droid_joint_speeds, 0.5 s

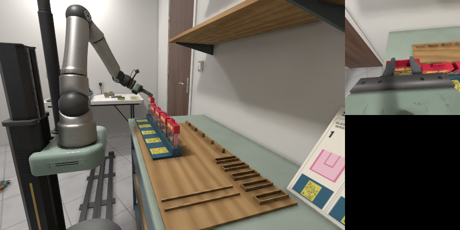R joints -89 16 -28 127 -88 42 134, 405 351 198, 87 3 -50, 4 -100 0, 39. Torso joints 461. Base. Camera 221 -783 364, 28 93 -26, 96 -28 3

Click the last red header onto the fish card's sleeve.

[0.00, 0.09, 0.01, 0.04, -0.13, 0.01, 0.21, 0.73, 0.000, 0.000, 0.000, 0.000]
